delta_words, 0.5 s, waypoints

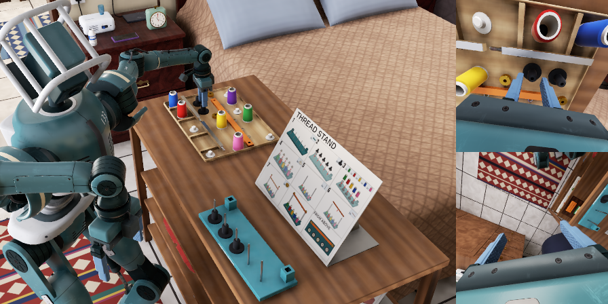R -222 850 782, 0 100 0, 43 0 90, 110. L -104 1163 1895, 0 100 0, -34 0 94, 35. Base. Camera 1220, 0 60 80, 100 0 0

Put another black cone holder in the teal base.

R right 0 L down 31
